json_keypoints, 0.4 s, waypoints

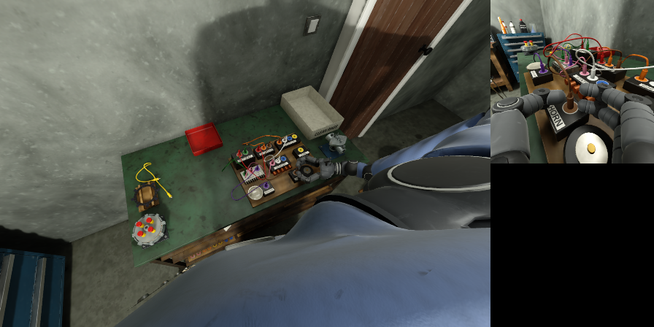R 458 -473 894, 48 84 -24, 85 -51 -9, 20, tips 0 -22 159, 15 20 160, -15 20 160. Base. Head -24 58. Camera 117 -39 1743, 48 -21 -85, -40 -92 -1
{"arm": {"points": [400.3, -574.0, 923.2, 441.0, -462.7, 895.8, 475.4, -483.3, 892.3], "thumb": [0.0, -22.5, 158.9], "index": [15.2, 20.3, 160.2], "middle": [-15.2, 20.2, 160.3]}, "base": [0.0, 0.0, 0.000], "head": [-0.411, 1.012]}

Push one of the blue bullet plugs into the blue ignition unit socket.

{"arm": {"points": [397.9, -579.4, 933.6, 438.3, -467.8, 906.3, 473.3, -489.0, 902.7], "thumb": [0.0, -23.5, 158.7], "index": [15.2, 21.3, 160.2], "middle": [-15.2, 21.3, 160.2]}, "base": [0.0, 0.1, 0.000]}
